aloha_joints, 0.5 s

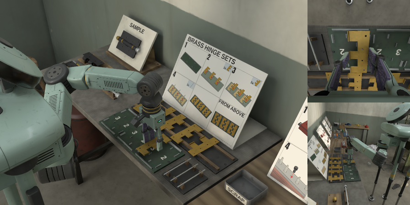R joints -63 100 74 127 72 97 115, 590 -12 49, 0 0 -100, 2 100 0, 51. Torso joints 570. Camera -57 -908 1025, 48 65 -59, 78 -62 -5
[-1.106, 1.744, 1.283, 2.216, 1.258, 1.687, 2.007, 0.43, 0.570]

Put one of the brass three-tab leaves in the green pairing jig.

[-1.110, 1.734, 1.312, 2.227, 1.283, 1.668, 2.007, 0.36, 0.569]
